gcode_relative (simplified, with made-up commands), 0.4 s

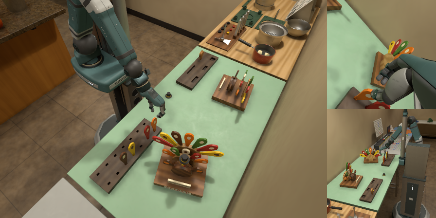R 67 477 172, 8 1 -100, -8 100 0, 24, tips 15 27 124, 21 66 126, 4 66 126. Base. Camera 470 854 920, -47 -38 -80, -64 76 1

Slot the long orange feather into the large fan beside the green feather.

G91 G1 X0.0 Y0.0 Z0.0 A0.0 B0.0 C0.0 S23.5
M100 (base) 14.2 0.0 -0.1
